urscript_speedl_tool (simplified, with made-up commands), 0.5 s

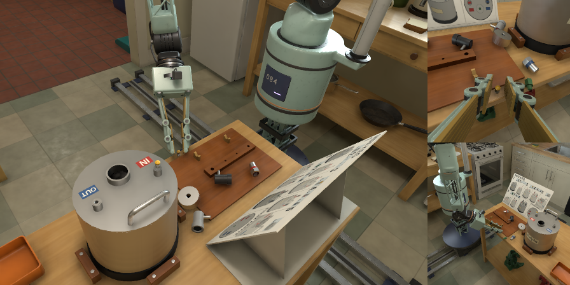R -49 681 690, 17 64 -75, -98 0 -22, 26. Camera 720, 6 69 72, 100 -9 0

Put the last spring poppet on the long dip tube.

speedl(in_tool([0.000, 0.001, 0.001, 0.00, 0.00, 0.00]), a=5)
rq_move(255)
